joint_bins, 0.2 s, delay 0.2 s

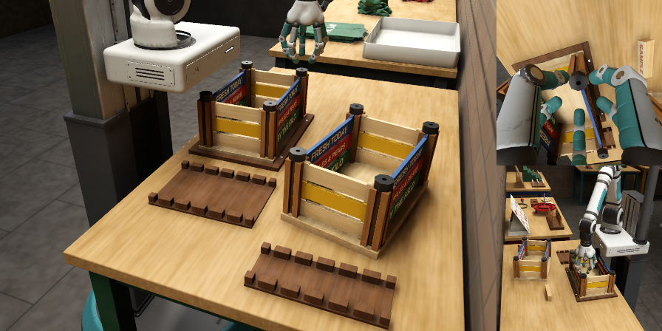R joints -49 9 129 0 41 120, 319 298 202, 0 0 -100, 34 -94 1, 54, tips 0 -35 147, 33 -11 147, 20 28 146, -20 28 147, -33 -10 146. Torso joints 723. Base. Camera 630 -880 558, -32 80 -51, 93 38 0

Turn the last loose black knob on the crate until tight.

128 109 131 128 143 128 142 128 122 128 134 126 128 131 133 128 125 132 128 122 126 128 128 128 128 128
